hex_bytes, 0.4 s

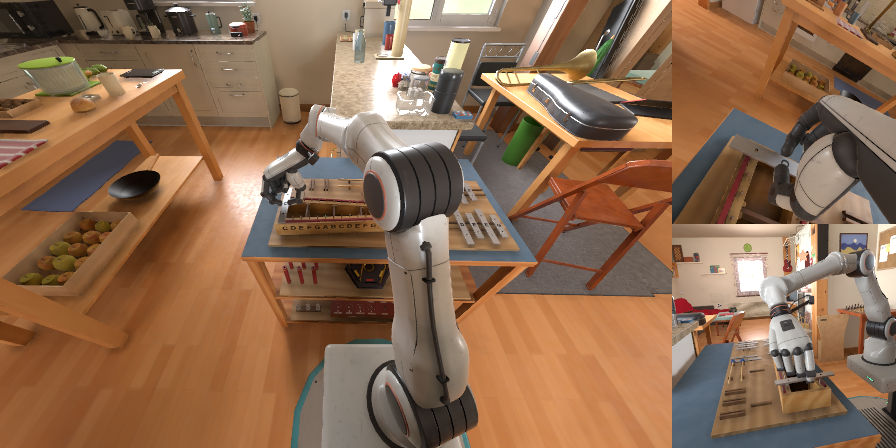R -170 520 555, -1 99 -17, -100 0 6, 6, tips 25 47 155, 26 84 157, 9 64 89, -15 61 79, -31 59 72. Base. Head 0 48. Camera 1349, 0 74 67, 100 0 0

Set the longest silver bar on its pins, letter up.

7E37F480A82585A821FFF800800800800800800800800800800800800800800800800800800800800
